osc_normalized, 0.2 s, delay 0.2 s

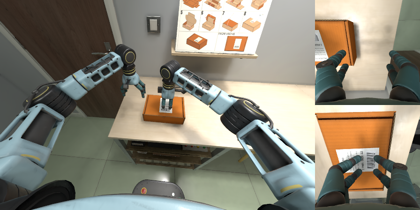R 531 -11 110, -1 0 -100, -100 3 1, 26, tips 19 -21 131, 19 21 131, -19 21 131, -19 -21 131. L 565 182 153, 1 0 -100, 2 100 0, 96, tips 18 56 131, 19 -56 131, -19 -55 132, -19 56 132. Base. Camera 132 8 574, 64 6 -76, 9 -100 0

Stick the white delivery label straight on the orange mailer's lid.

[-0.003, -0.003, -0.005, 0.000, 0.000, 0.000, 0.54, 0.000, 0.000, 0.000, 0.000, 0.000, 0.000, 0.000, 0.000, 0.000, 0.000, 0.000, 0.000, -0.001, -0.003, 0.002, 0.000, 0.000, 0.000, -0.71, 0.000, 0.000, 0.000, 0.000, 0.000, 0.000, 0.000, 0.000, 0.000, 0.000, 0.000, 0.000, 0.000, 0.000, 0.000]
